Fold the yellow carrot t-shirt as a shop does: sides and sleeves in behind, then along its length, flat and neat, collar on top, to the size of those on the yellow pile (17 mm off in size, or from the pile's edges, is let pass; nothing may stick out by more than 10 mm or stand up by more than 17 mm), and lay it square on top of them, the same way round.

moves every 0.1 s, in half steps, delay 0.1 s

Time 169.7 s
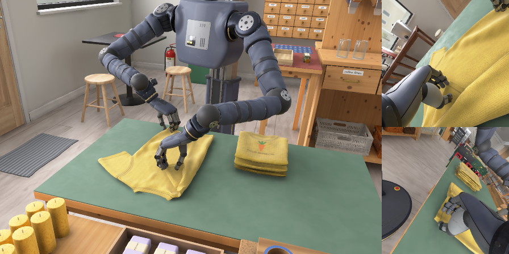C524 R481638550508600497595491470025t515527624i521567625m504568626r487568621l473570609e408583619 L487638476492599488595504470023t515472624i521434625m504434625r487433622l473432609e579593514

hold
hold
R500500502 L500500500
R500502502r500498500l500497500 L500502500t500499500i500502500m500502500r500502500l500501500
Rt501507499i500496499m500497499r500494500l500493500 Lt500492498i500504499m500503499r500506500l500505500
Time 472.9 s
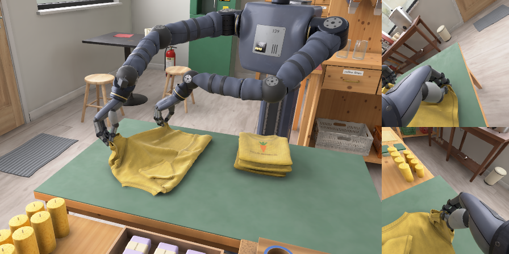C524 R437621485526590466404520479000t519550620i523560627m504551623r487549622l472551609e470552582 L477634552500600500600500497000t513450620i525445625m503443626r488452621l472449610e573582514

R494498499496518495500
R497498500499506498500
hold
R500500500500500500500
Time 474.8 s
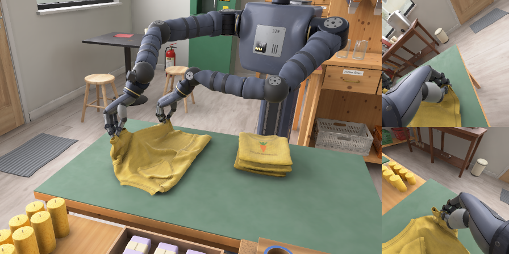C524 R443614484513589456401516503000t519550620i523560627m504551623r487549622l472551609e469547583 L479630551500600500600500492000t513450620i525445625m503443626r488452621l472449610e574580510

R538486497501506512500 L512490496500506500500e504482479
R539486495501506512500 L512490496500506500500e507488482
R539490495502506513500 L515490496e508494484
R538492497502506513500e512492479 L514492495500506500500m502513494
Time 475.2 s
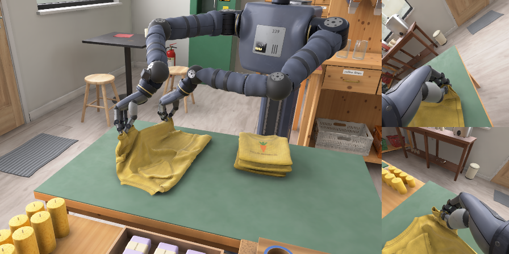C524 R451611484503589455401508509000t518550620i523560627m504551623r487549622l472551609e470545581 L482628550500600500599500487000t513450620i525445625m503443626r488452621l473449609e575576506

R536494495503506510500e513490478 L514494495500506500500
R522496496
R509498498500500503500 L503498500
hold
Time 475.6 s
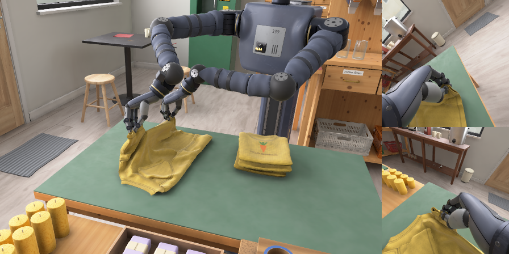C524 R457610483495590457401500513000t518550620i523560627m504551623r487549622l472551609e472544576 L484627549500600500599500484000t513450620i525445625m504443627r488453621l473449609e577576503

R497500502500500500500
hold
R502500499 L502500499
hold
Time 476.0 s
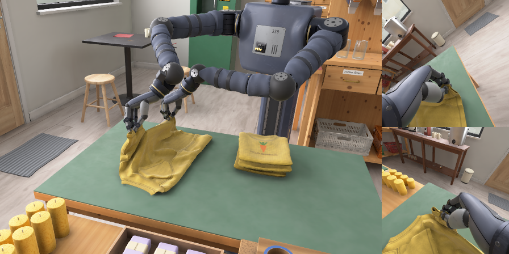C524 R457610483494590456401500513000t518550620i523560627m504551623r487549622l472551609e472543577 L484626550500600500599500484000t513450620i525445625m504443627r488453621l473449609e577576503

hold
hold
hold
hold
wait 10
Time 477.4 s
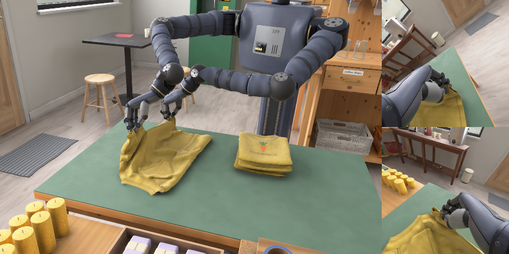C524 R457610483494590456401500513000t518550620i523560627m504551623r487549622l472551609e472544577 L484626549500600500599500484000t513450620i525446625m504443627r488453621l473449609e577576503

hold
hold
hold
hold
hold
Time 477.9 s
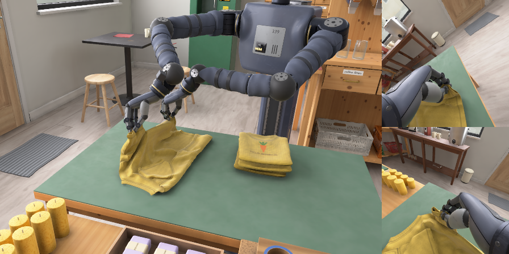C524 R457610483494590456401500513000t518550620i523560627m504551623r487549622l472551609e472544577 L484626549500600500599500484000t513450620i525446625m504443627r488453621l473449609e577576503

hold
hold
hold
hold
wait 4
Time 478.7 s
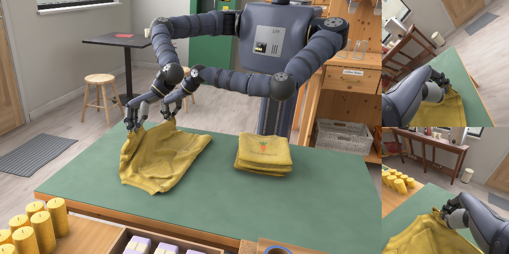C524 R457610483494590456401500513000t518550620i523560627m504551623r487549622l472551609e472544577 L484626549500600500599500484000t513450620i525446625m504443627r488453621l473449609e577576503

hold
hold
hold
hold
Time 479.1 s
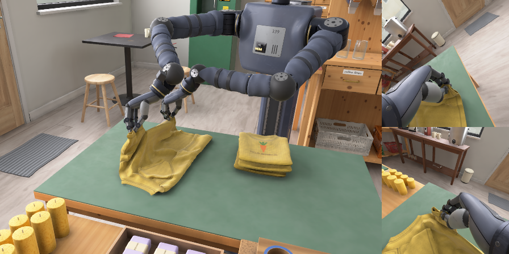C524 R457610483494590456401500513000t518550620i523560627m504551623r487549622l472551609e472544577 L484626549500600500599500484000t513450620i525446625m504443627r488453621l473449609e577576503

hold
hold
hold
hold
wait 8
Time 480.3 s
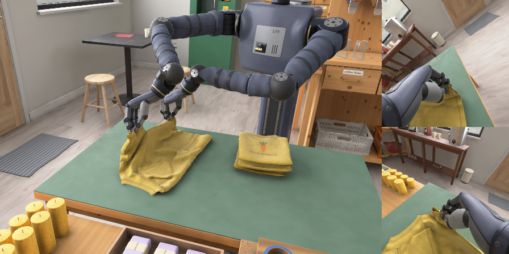C524 R457610483494590456401500513000t518550620i523560627m504551623r487549622l472551609e472544577 L484626549500600500599500484000t513450620i525446625m504443627r488453621l473449609e577576503

hold
hold
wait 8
R512504496505498504500 L504502499501502502500
R522510493509496508500 L509504498501504504500
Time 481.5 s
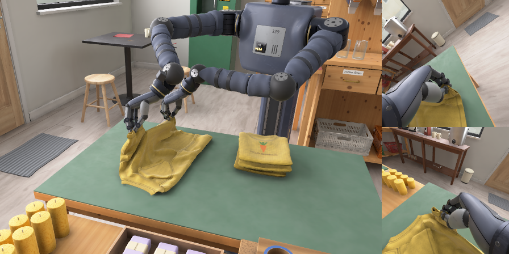C524 R457610483494590456401500513000t518550620i523560627m504551623r487549622l472551609e472544577 L484626549500600500599500484000t513450620i525446625m504443627r488453621l473449609e577576503

R527512489510494510500 L512506496501502504500
R527512489510494510500 L512504496501502504500
R527514489508494511500 L510504497501502504500
R526514491510494513500 L510506497501502504500
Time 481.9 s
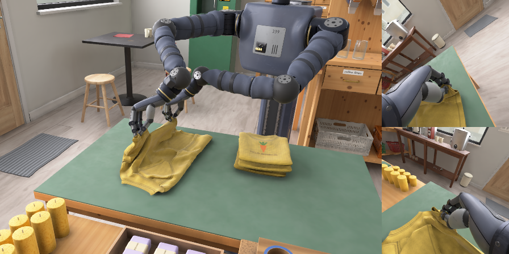C524 R462612481490592463401492509000t518550620i523560627m504551623r487549622l472551609e476545572 L486627549497600501598503482000t513450620i525446625m504443627r488453621l473449609e580577501

R526516491511494512500 L510506497501502504500
R526516491510494510500 L512506496501502504500
R526518491508494511500e523502475 L512508496502502506500
R526520491510494513500 L510508497502502506500
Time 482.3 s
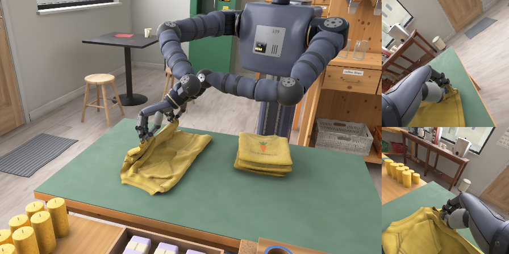C524 R468616480483594469401484503000t518550620i523560627m504551623r487549622l472551609e480546566 L489629548494600501598506481000t513450620i525446625m504443627r488453621l473449609e583579499

R524520489508494511500 L510508497502500506500
R524524489508492511500 L510508497500500507500
R523522490507492512500 L509508496500500507500
R524524492507494512500 L509508496502500506500
